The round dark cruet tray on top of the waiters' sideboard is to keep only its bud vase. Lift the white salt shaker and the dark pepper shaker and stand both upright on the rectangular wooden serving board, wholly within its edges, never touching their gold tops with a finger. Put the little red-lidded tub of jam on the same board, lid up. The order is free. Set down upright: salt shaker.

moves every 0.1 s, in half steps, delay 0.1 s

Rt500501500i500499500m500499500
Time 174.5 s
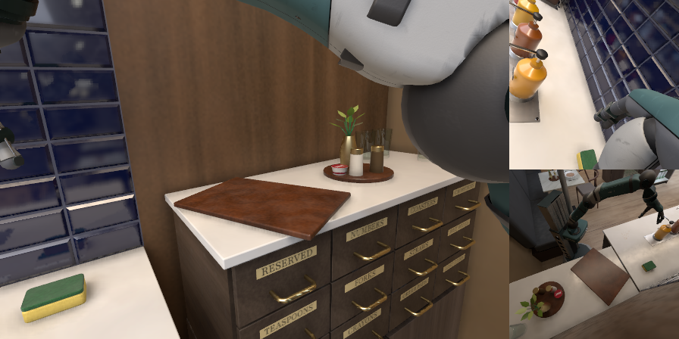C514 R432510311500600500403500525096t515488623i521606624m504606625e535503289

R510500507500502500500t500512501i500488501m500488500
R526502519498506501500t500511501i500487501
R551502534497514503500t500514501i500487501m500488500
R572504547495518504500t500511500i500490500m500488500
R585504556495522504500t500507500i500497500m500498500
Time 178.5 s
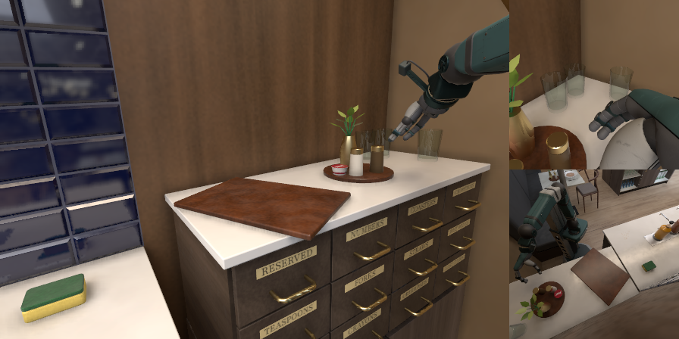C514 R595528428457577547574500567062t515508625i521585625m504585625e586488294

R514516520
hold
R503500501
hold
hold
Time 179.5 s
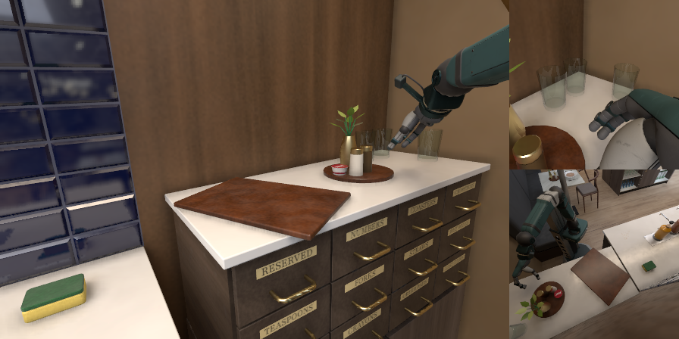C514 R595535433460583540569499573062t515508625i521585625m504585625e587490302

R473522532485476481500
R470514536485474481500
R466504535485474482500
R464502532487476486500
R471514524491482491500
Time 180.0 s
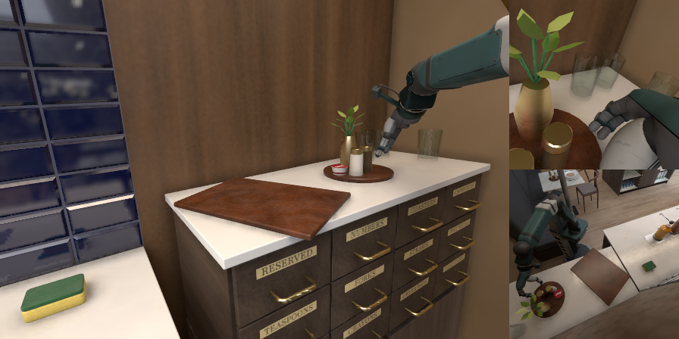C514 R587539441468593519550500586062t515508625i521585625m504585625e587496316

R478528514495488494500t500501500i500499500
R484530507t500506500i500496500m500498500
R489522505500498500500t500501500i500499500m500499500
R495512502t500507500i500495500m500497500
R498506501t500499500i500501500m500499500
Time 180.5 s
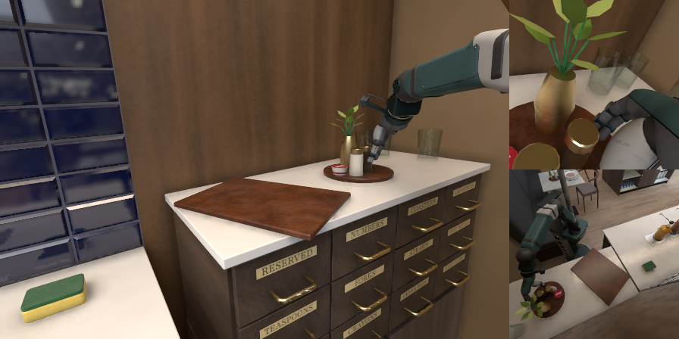C514 R583545444469594515545500589057t515512625i521583625m504584625e586498320

hold
Rt500504500i500494500m500494500
Rt500511500i500488500m500488500
Ri500488500m500488500
Rt500511500i500488500m500488500
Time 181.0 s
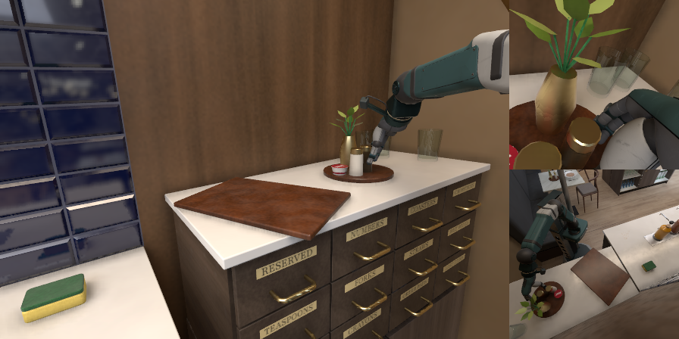C514 R583545443469594515545500589038t515520625i521573625m504574626e586498320

Rt500509500i500495500m500495500
Rt500504500i500495500m500494500
Rt500501500i500499500m500499500
Rt501505498i500495499m500498499
Rt501510497i500492498m500498499
Rt501513496i500491497m500497498
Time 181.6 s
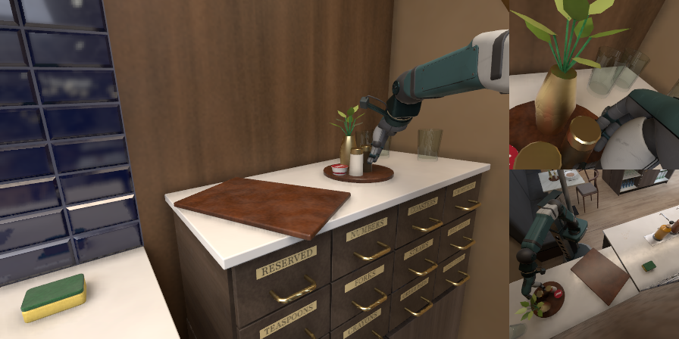C514 R583545443469594515545500589026t515526625i521567626m504566625e586498320

Ri499491497
Rt502512497i499489497m500497499
Ri499488497
Rm500498500
Rt503512497
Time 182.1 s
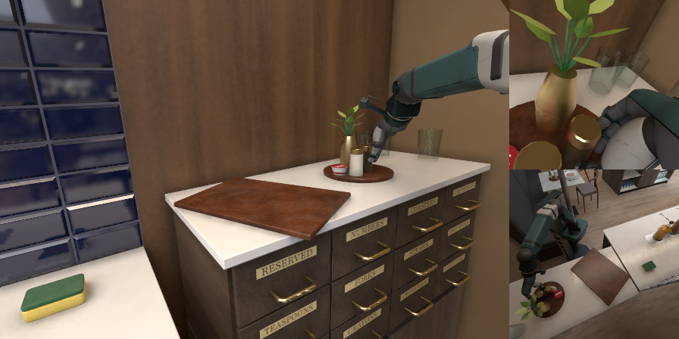C514 R583545443469594515545500589021t514528624i521567625m504562623e586498320

R500496500t503513497i500487497m500499500
R502482499t503514497m500499500
R505468496i499486496m500498500
R515452480500502500500t503515496i499485496m500498500
R522440461500504500500t503516496m500498500
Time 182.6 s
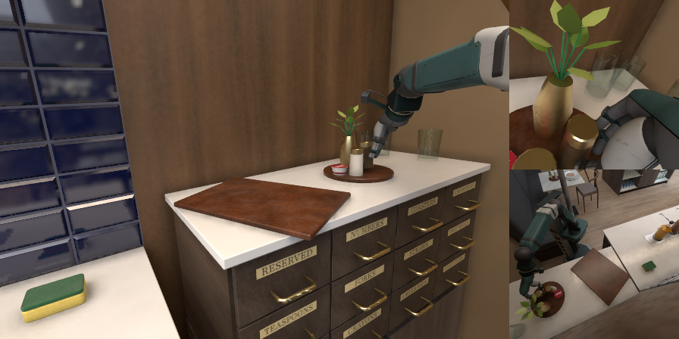C514 R585540442470594515546500589020t515529624i521567626m504560624e586498318

R509438441t503517495i499483495m500498499
R485446428500498500500
R452458423500492500500t503517495m500498500
R429468427500486500500
R412480437500482500500
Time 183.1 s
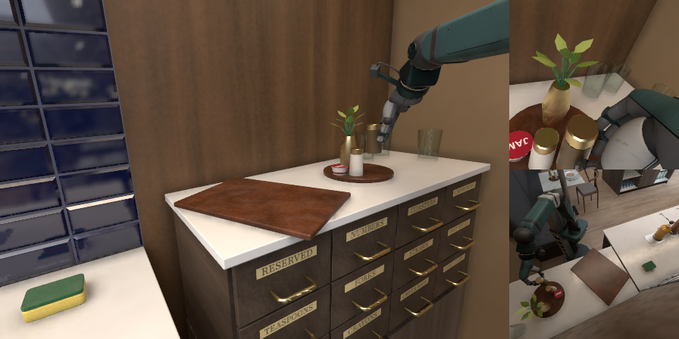C514 R578527424469594515542499591018t514529624i521567626m504557623e584490301

R404488443498480501500
R395494448498480501500
R392498455498478501500
R389500458498476501500
R386504462498476501500
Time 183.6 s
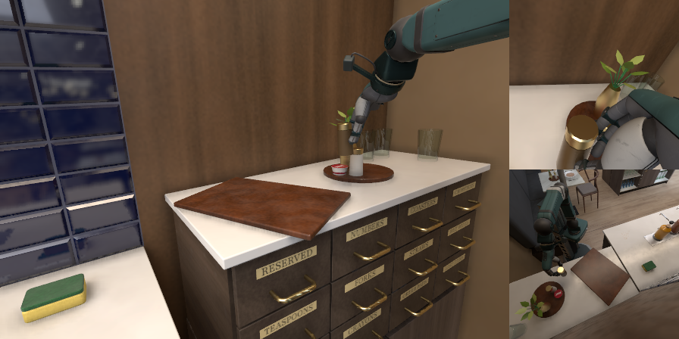C514 R553525411467594509525500597018t514529624i521567626m504557623e581488291

R384504467500476500500
R383506469500476500500
R382510472500476500500
R381510475500476500500
R379512480498478501500
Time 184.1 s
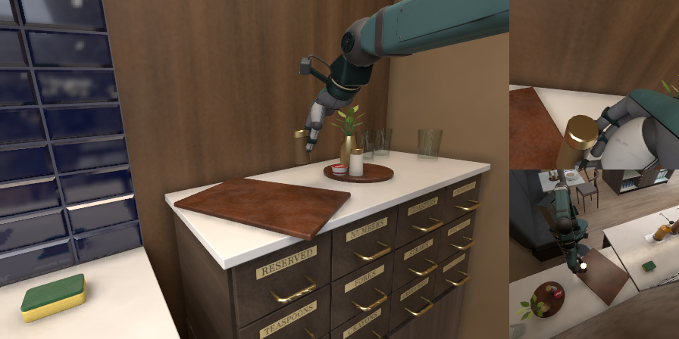C514 R524527403467594501503500600018t514529624i521567626m504557623e578488291

R378514483499478503500
R380516486501478502500
R381516488501480502500
R382520496501482502500
R384524502501484502500
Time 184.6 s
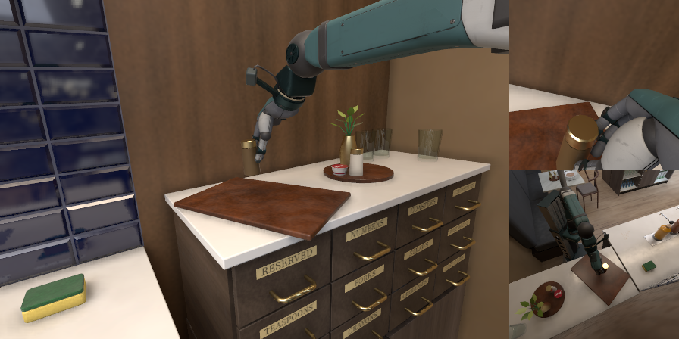C514 R495531400467594495485500599018t514529624i521567626m504557623e568491300

R397526509500486500500t505517495i499482495
R414526515500490500500
R439526516501494502500
R465526514
R484516507
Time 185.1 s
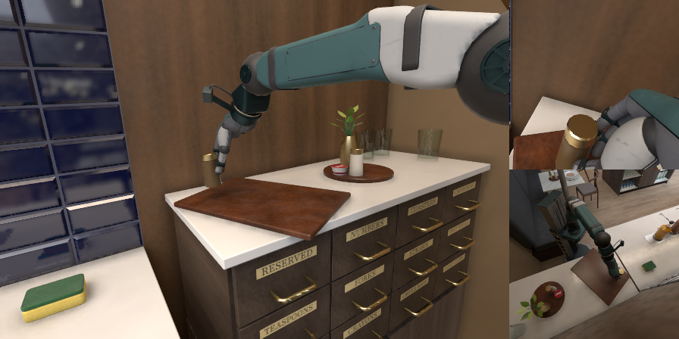C514 R476538403467594492477500597018t516529624i521566626m504557623e558498310

hold
hold
hold
R500512500
R500522500
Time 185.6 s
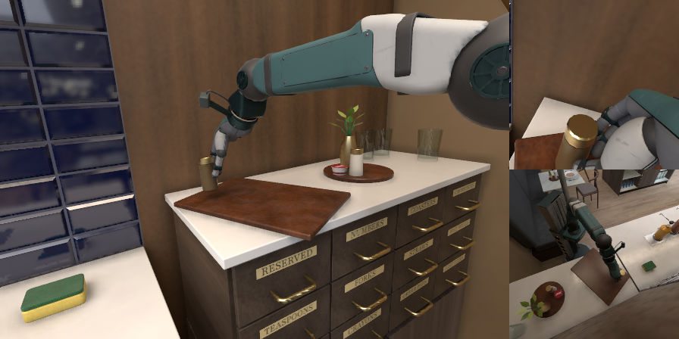C514 R475540403467594492477500597018t516529624i521566626m504557623e557498310

R500526500
R500522500
R500516500
R500512500
hold
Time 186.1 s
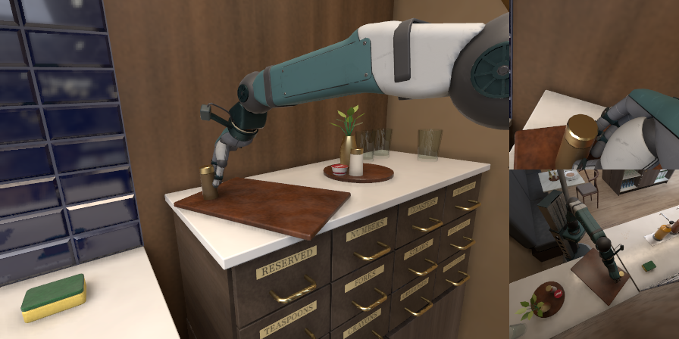C514 R475545403467594492477500597018t516529624i521566626m504557623e557498310

hold
Rt502517495
hold
Rt502513497i500487496
Rt501504499i500495499
Rt501499500i500501500m500501500
